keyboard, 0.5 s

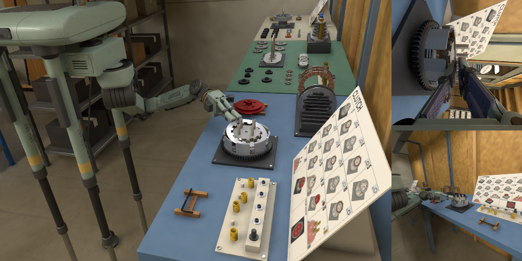R 94 512 983, 47 14 -87, 7 -99 -13, 7. Base. Camera 605, -4 49 87, 100 8 0

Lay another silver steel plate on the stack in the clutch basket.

> a8 r3 w17 z2
